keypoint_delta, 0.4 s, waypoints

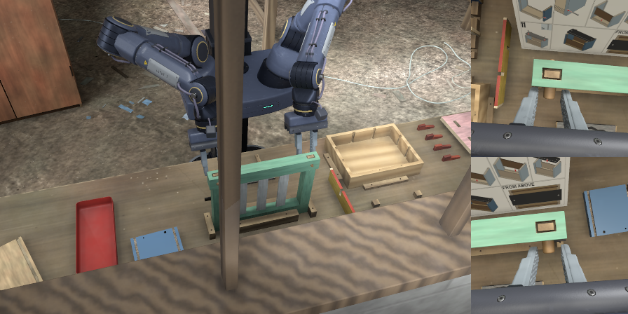R -53 922 844, 9 93 -37, -97 0 -24, 30. L 209 916 909, 8 94 -33, -97 0 -26, 30. Base. Camera 1143, 1 72 70, 100 -1 0

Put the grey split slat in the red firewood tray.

R499498505500500501500501500 L501497504 B500500500
